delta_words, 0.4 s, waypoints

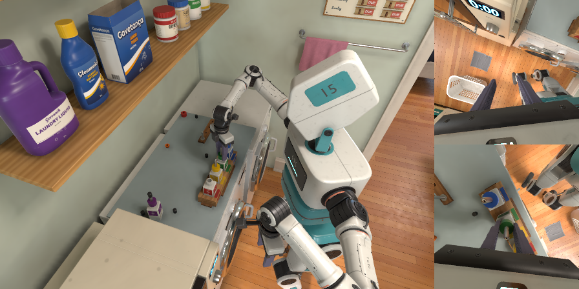R 9 978 900, 0 100 0, 55 0 -84, 36. L 141 882 376, 0 100 0, -14 0 99, 60. Base. Camera 1121, -1 71 71, 100 1 0

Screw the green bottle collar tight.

R right 0 cw 1 open 14 B500500500
